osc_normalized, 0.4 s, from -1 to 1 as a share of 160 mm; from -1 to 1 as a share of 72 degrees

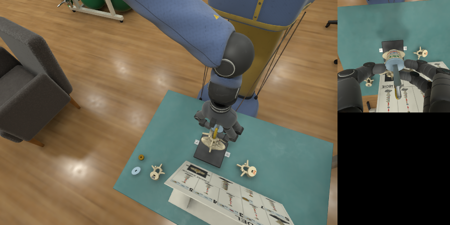R 647 142 227, 0 3 -100, -3 100 3, 34, tips 0 -29 159, 15 33 160, -15 22 158. Base. Camera 927 216 871, -34 -36 -87, -57 81 -11

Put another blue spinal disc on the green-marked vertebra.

[0.000, -0.001, 0.004, -0.001, 0.002, 0.000, 0.46, 0.000, -0.052, 0.005, 0.000, 0.070, 0.026, 0.000, 0.026, -0.001, 0.000, 0.000, 0.000]
